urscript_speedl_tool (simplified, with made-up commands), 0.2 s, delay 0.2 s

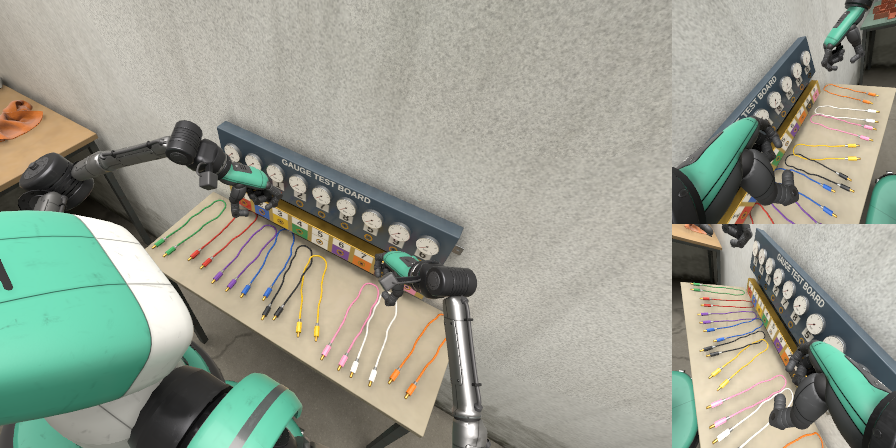R 155 663 369, -21 98 -5, -21 0 98, 22, tips 16 20 107, 17 71 108, 6 43 74, -10 40 66, -21 39 60. L -128 596 507, 7 99 -15, -90 0 -43, 22, tips 16 -20 107, 17 -71 108, 6 -43 75, -10 -40 66, -21 -39 60. Base. Camera 967, 7 77 63, 100 -8 0

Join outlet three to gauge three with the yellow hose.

right: speedl(in_tool([-0.005, 0.011, 0.237, 0.26, 0.27, -0.89]), a=5)
right: rq_move(209)
right: set_thumb([0.000, 0.007, 0.001])
right: set_index([0.000, 0.000, 0.000])
right: set_middle([0.000, 0.000, 0.000])
right: set_ring([0.000, 0.000, 0.000])
right: set_little([0.000, 0.000, 0.000])
left: speedl(in_tool([-0.015, -0.022, 0.240, -0.19, 0.21, 0.80]), a=5)
left: rq_move(207)
left: set_thumb([0.000, 0.000, 0.000])
left: set_index([0.000, 0.000, 0.000])
left: set_middle([0.000, 0.000, 0.000])
left: set_ring([0.000, 0.000, 0.000])
left: set_little([0.000, 0.000, 0.000])
set_base([0.000, 0.000, 0.00])
